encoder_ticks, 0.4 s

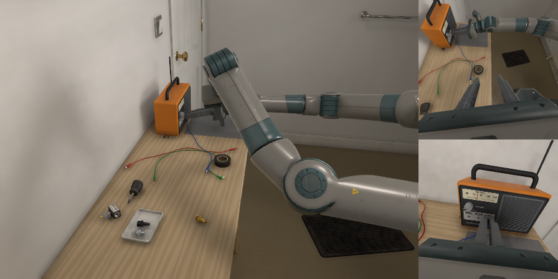R joints 55 53 -50 67 -134 20 22, 895 -572 920, 95 -2 -30, -3 -100 0, 7. L joints 86 -6 -46 57 84 -97 159, 680 -187 1101, -9 -58 -81, -98 -10 18, 51. Torso joints 636. Base. Camera 622 744 1559, 12 -86 -49, -99 -14 1
2671,2654,1477,2805,529,2274,2300,7,3024,1985,1527,2700,3001,950,3859,51,636,0,0,2048

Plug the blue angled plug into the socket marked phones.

2686,2644,1461,2780,540,2259,2289,0,3024,1984,1527,2697,3001,950,3857,51,637,0,0,2048
